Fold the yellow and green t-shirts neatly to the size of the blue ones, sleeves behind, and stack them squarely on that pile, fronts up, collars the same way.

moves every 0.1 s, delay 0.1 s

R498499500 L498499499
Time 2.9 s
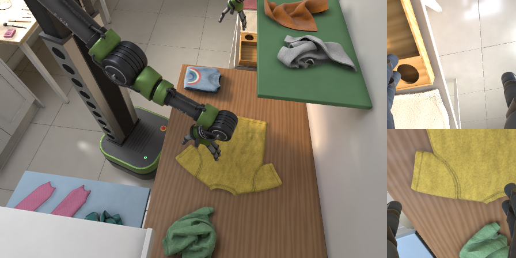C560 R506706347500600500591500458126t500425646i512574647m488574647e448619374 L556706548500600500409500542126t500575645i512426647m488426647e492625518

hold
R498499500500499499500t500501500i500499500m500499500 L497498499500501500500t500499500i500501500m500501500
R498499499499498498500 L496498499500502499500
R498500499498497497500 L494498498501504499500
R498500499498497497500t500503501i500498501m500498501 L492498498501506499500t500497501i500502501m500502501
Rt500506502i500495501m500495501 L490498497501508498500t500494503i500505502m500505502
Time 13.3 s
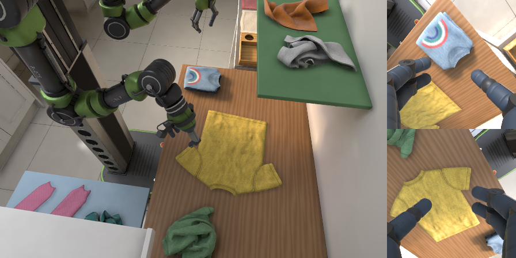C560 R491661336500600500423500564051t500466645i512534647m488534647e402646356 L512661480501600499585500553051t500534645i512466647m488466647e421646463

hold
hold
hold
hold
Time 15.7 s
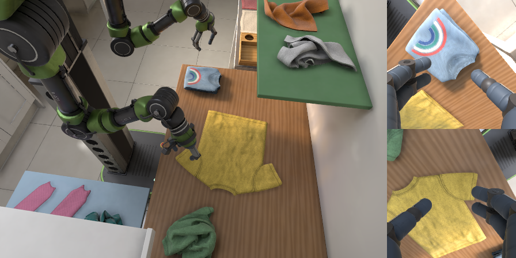C560 R491687335500600500423500564051t500466645i512534647m488534647e401670356 L513687479500600500585500553051t500534645i512466647m488466647e421670462

R499527500e500528500 L499527500e500528500
R499526500e500528500 L499526500e500528500
R499526500e500528500 L499526500e500528500
R499527500e500528500 L499527500e500528500
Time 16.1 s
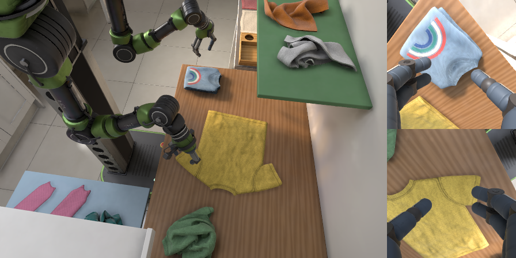C560 R491696335500600500423500564051t500466645i512534647m488534647e401678356 L513696479500600500585500553051t500534645i512466647m488466647e421679462

R499527501e500528500 L499527500e500528500
R499526501e501528500 L499526500e501528500
R499522500e503528500 L498522500e503528500
R499516500e503523500 L499516500e503523500
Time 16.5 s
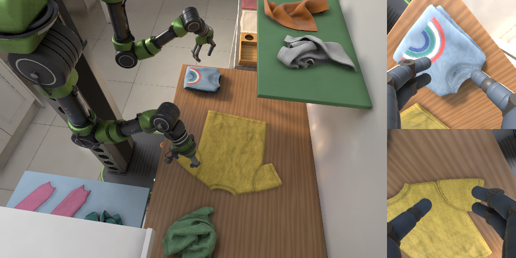C560 R491705335500600500423500564051t500466645i512534647m488534647e401687356 L513705479500600500585500553051t500534645i512466647m488466647e421688462

Re502515500 Le503515500
hold
hold
hold
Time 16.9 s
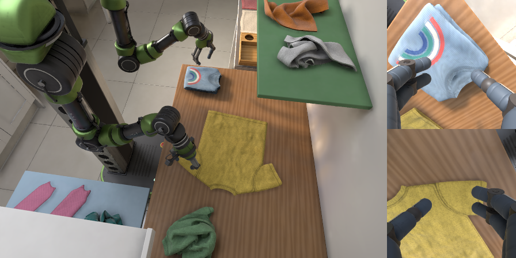C560 R491708335500600500423500564051t500466645i512534647m488534647e402693355 L513709479500600500585500553051t500534645i512466647m488466647e422694463

hold
R498501501 L499500497500501500500
R498502502500499500500t500501500i500499500m500499500 L500500493500502500500t500499500i500501500m500501500
R497503505500498500500 L502500485500504500500
R497504508500496500500 L503500478500507500500
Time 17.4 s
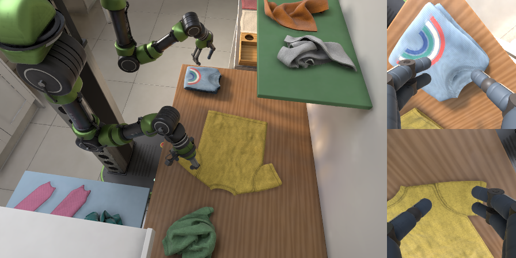C560 R491709335500600500423500564051t500466645i512533647m488533647e402693355 L513709478500600500586500552051t500534645i512466647m488466647e422694463

R496506511500495500500t500504499i500497499m500497499 L505500468500510500500i500501500m500501500
R495507513500494500500t500501500i500499500m500499500 L507501461500512500500
R494509514500493500500t500504500i500497500m500497500 L508502455500514500500i500501500m500501500
R494511515500493500500t500500501i500500501m500500501 L508503453500514500500t500499500
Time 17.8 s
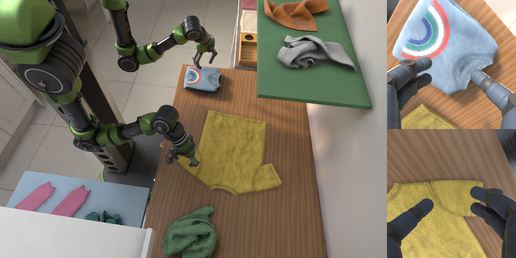C560 R490710338500600500420500560046t500468645i512532646m488532646e399693355 L514709469500600500590500544049t500533645i512467647m488467647e422694463

R494512515500493500500t500503500i500497500m500497500 L508503452500515500500t500496499i500503499m500503499
R495512515500493500500t500501500i500499500m500499500 L508503453499514500500t500499500i500501500m500501500
R495513514500493500500t500499500 L507505455499514500500t500497500i500503500m500503500
R496513513500494499500t500499500 L506505457499513500500t500501500i500500501m500500501
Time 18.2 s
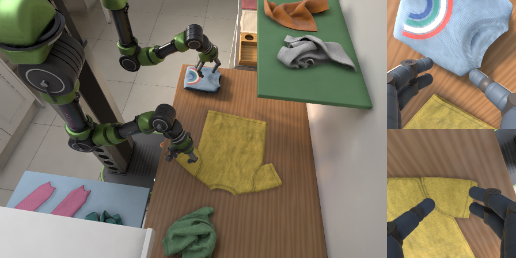C560 R489714343499600500416500554043t500470645i512530647m488530647e395692354 L517710454500600501596500529045t500531645i512469646m488469646e425694464

R496514512500494499500 L506506458499512499500t500496500i500503500m500503500
R497514511500494500500t500501500i500499500m500499500 L505507460499512499500t500499500i500501500m500501500
R498514510500495500500t500504499i500496499m500496499 L504508462499511500500t500500501
R499514508501495500500t500500501i500499500m500499500 L504508464500511500500t500501500i500501500m500501500
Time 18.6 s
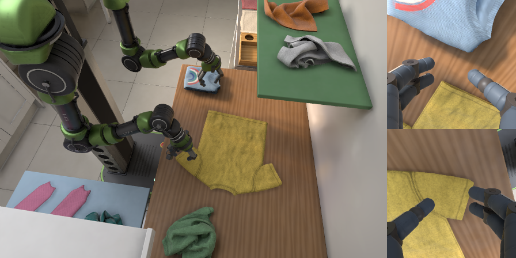C560 R488719347500600500412500548043t500469645i512530647m488530647e391691353 L520712441500600500599500515041t500529645i512471647m488471647e429694464

R500515507501496500500t500500501 L503509466500510500500
R500515506500496500500t500499500 L503509468500509500500t500499500
R501515506500496500500 L502511469499509500500
R501516505500496499500 L501513471499508500500
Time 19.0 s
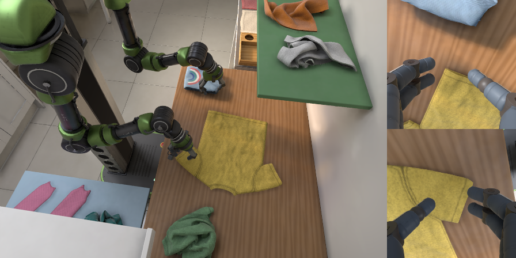C560 R488723349500600500410500544041t500470646i512528647m488528647e389691353 L521715429500600501600500504042t500530645i512471647m488471647e432694462

R501517504500497499500 L500520473499508500500
R500517504500497500500t500501500i500499500m500499500 L500526475500507499500
R500517504500497500500 L500532478500506499500
R500517503 L500535480500505500500
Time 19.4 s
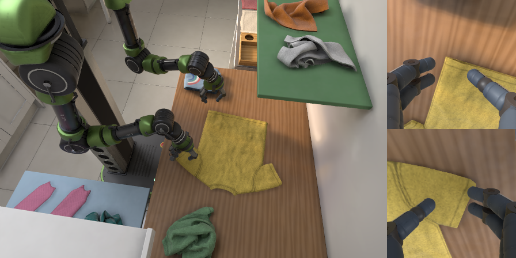C560 R489729351500600500408500540041t500470645i512528647m488528647e388691352 L522721420500600500600500495041t500529646i512471647m488471647e433694461

R500515502500498500500 L499534484499504500500
R500512502 L499529487499504500500
R499509501 L499522492
R499506501 L499514495
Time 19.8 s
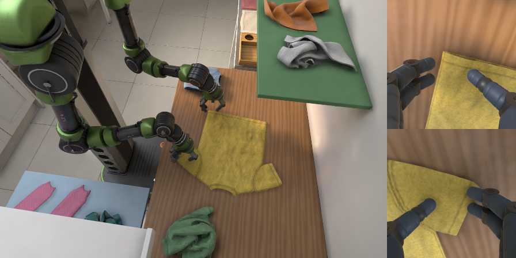C560 R489734352500600500407500538039t500471645i512528647m488528647e388690352 L522732414500600500599500490041t500529646i512471647m488471647e433694461

L498508498
hold
L499501500
hold
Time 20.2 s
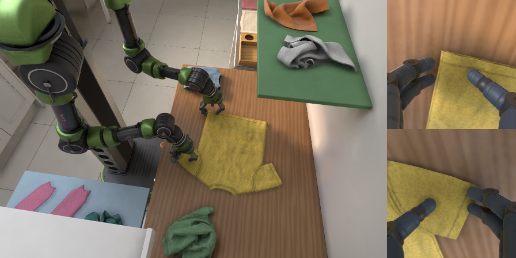C560 R489736352500600500407500538039t500471645i512528647m488528647e387690352 L522735413500600500599500488041t500529646i512471647m488471647e433694461

hold
R499501500 L499501500
R499503500 L499503500
R499504500 L499504500
R499505501 L499505500
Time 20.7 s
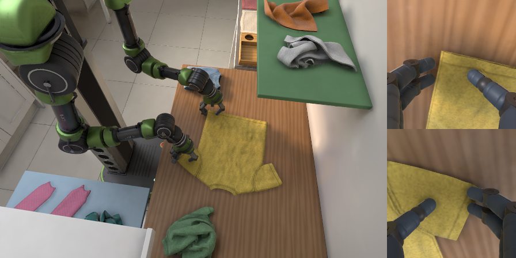C560 R489736352500600500407500538039t500471645i512528647m488528647e387690352 L522736413500600500599500488041t500529646i512471647m488471647e433694461

R499505501 L499505500
R499504501
R499503500
Rm500501500 L499501501
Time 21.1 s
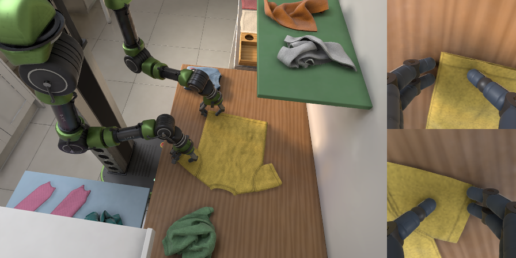C560 R489737352500600500407500538039t500471645i512527647m488527646e387690352 L522738413500600500599500488041t500529646i512471647m488471647e433694461

R500502500t500499500i500501500
R500501500 L499502501
hold
Rt500499501 L499502500
Rt500502500i500498500m500498500 L500502500t500498500i500502500m500502500
R501501500t500510497i500492498m500492498 L501502500t500492498i500506499m500506499
Rt500519494i500485496m500485496 L502502500t500486496i500511497m500511497
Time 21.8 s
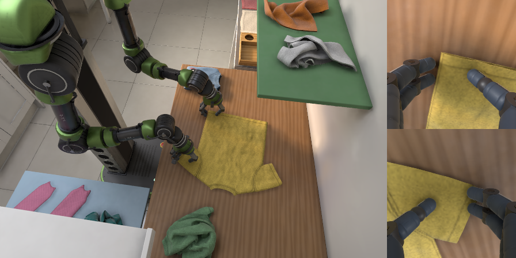C560 R489737352500600500407500538039t500472645i512528646m488528646e387690352 L522738413500600500599499488040t500529646i512472647m488472647e432694462

R502501499t500523491i500481494m500482495 L502501500t500479493i500517495m500516495
R503501499t500518493i500484496m500485496 L503501500t500479492i500518495m500518495
R503500499t500511497m500490498 L503500500t500484494i500514496m500514496
R502500499t500505500i500494499m500493499 L503501500t500490497i500510498m500510498
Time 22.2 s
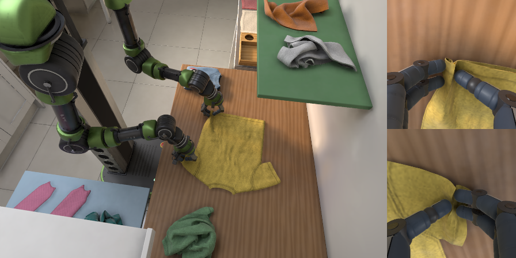C560 R490738351500600500407500538000t500494637i512510641m488511642e388691352 L523738413500600500599500488005t500509639i512487643m488487643e433694461

R502501499t500501502i500496501m500496501 L502501500t500495500i500506499m500506499
R502502499t500502501i500496500 L502502500
R503502499t500501501 L503503500i500506499m500506499
R503502499t500504499i500494498m500495498 L503503500t500492497i500509497m500509497
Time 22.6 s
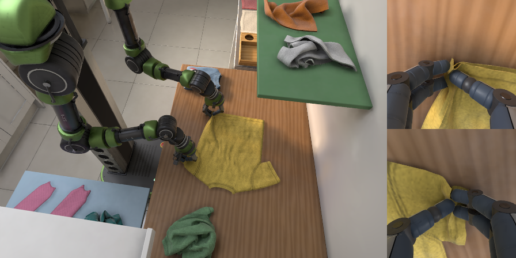C560 R491738351500600500407500538000t500495640i512508643m488508643e389691353 L524739413500600500599500488000t500506640i512490643m488490643e434694461

R503502499t500504500i500495499m500495499 L504503500
R503502498t500510496i500490496m500490496 L504503500t500489495i500512496m500511496
R503502498t500511495i500488496m500489496 L504502500t500488494i500513495m500512495
R503502498t500512494i500487495m500487495 L504502500
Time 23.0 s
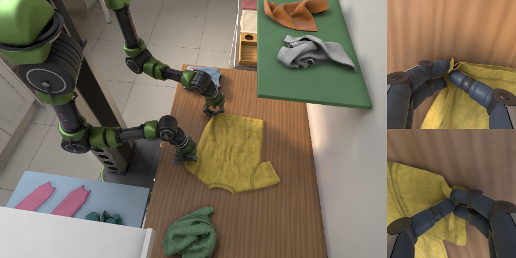C560 R492738351500600500407500538000t500496641i512508644m488508644e390691353 L525739412500600500599500488000t500505640i512490644m488491644e435694460

R503502498 L504502500i500513495m500512495
R503502499t500513493i500487494 Lm500512495
Ri500486494m500487494 Lt500488494
Lm500512495
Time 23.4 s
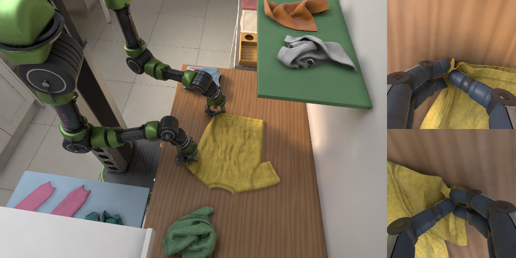C560 R493738350500600500407500538000t500496641i512507644m488507644e391691353 L526739412500600500599500488000t500505640i512490644m488492644e436694459

Li500513495
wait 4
R500500499
R501497499 L501500501
R502494499 L501498501
R503490500 L501496501
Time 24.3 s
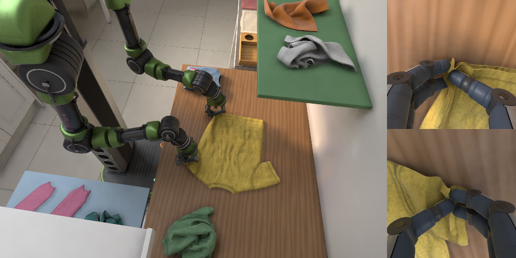C560 R493738350500600500407500538000t500496641i512507644m488507644e391691353 L526738412500600500599500488000t500505640i512491644m488492644e436694459

R503487500 L501494500i500514495m500512495
R503485500 L500493500t500487494
R502485499 L500492500m500512495
R502486499 L500493500i500514493m500513494
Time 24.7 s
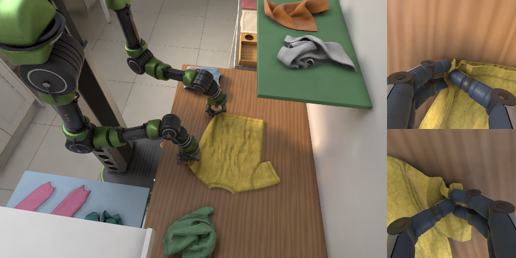C560 R494734350500600500407500538000t500496641i512507644m488507644e393692353 L527737412500600500599500489000t500505641i512491645m488492644e436694459

R502488500 L500493500t500486493
R502491500 L500495500
R501494500
Li500515493
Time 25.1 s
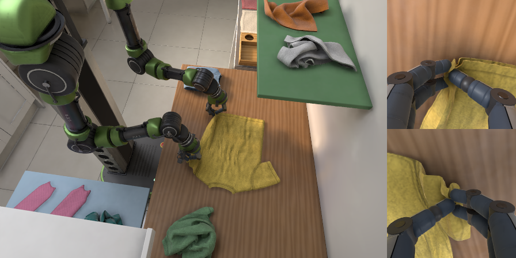C560 R495730350500600500407500538000t500496641i512507644m488507644e394692353 L527735412500600500599500488000t500505641i512491645m488493644e437694459

hold
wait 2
R500499500500499500500 L500499500
R501497500
R503495500500500501500 L500498500501500501500
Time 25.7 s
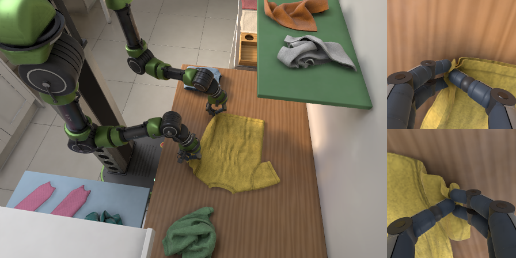C560 R495730349500600500407500537000t500496641i512507644m488507644e395692353 L527735412500600500599500488000t500505641i512491645m488493644e437694459

R505493499501500502500 L500498501501500502500
R507490499501500503500 L501497500501500503500
R509488498501500504500 L501497500501500504500
R511486497501500504500 L501496500501500505500
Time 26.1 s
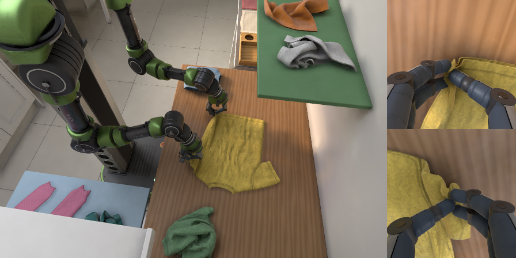C560 R497728349498600501407498537000t500496641i512507644m488507644e398693354 L527734412498600501599502488000t500505641i512491645m488493644e438694458

R513485497501500505500 L502496500501500505500
R515485497501500506500 L503496499501501506500
R516485497501500506500 L503496499501501506500
R517487496501500506500 L503496499502500506500
